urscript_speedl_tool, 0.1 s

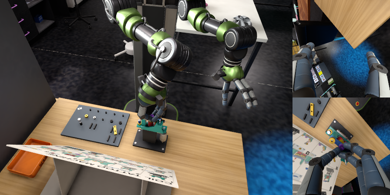R 26 515 406, 4 100 3, 85 -5 52, 0, tips 0 -9 144, 12 13 147, -12 -2 142. L 343 525 480, 20 72 -66, -21 69 69, 126, tips 0 75 145, 12 -74 147, -12 -74 147. Base. Camera 1533, 1 72 69, 100 -1 0

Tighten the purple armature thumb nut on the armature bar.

speedl(in_tool([0.006, -0.001, -0.015, 0.00, 0.00, 0.00]), a=5) # right
rq_move(255) # right
set_thumb([0.000, 0.020, 0.004]) # right
set_index([0.000, 0.000, 0.000]) # right
set_middle([0.000, -0.017, -0.007]) # right
speedl(in_tool([0.000, 0.000, 0.000, 0.00, 0.00, 0.00]), a=5) # left
rq_move(0) # left
set_thumb([0.000, 0.000, 0.000]) # left
set_index([0.000, 0.000, 0.000]) # left
set_middle([0.000, 0.000, 0.000]) # left
set_base([0.000, 0.000, 0.00])
